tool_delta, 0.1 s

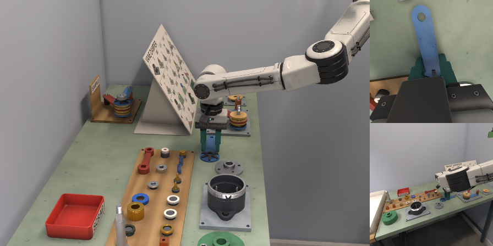R 79 731 1341, 0 100 0, 100 0 -10, 32. Base. Camera 1603, 0 44 90, 100 0 0

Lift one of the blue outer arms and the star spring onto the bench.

R500500500500500500513
